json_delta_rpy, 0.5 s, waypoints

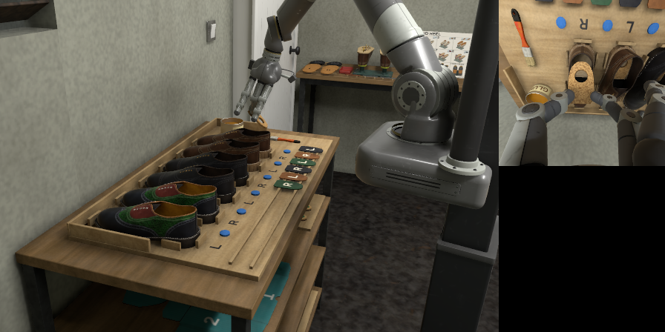R 648 -251 192, 25 5 -97, -20 98 0, 28, tips 0 -25 176, 30 112 167, 0 26 178, -30 115 165. Base. Camera -135 1151 641, 46 -80 -39, -86 -50 2

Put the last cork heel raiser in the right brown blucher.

{"arm": {"position": {"x": -0.8, "y": -0.4, "z": -25.4}, "rotation": {"roll": 1.7, "pitch": -1.9, "yaw": -0.7}, "grip": 0.08, "thumb": {"thumb_x": 0.0, "thumb_y": 2.6, "thumb_z": -0.9}, "index": {"index_x": 0.0, "index_y": 0.8, "index_z": -0.4}, "middle": {"middle_x": 0.0, "middle_y": -4.9, "middle_z": -1.6}, "ring": {"ring_x": 0.0, "ring_y": 3.7, "ring_z": -3.2}}, "base": {"forward": -0.1, "left": 0.0, "turn_left": 0.0}}
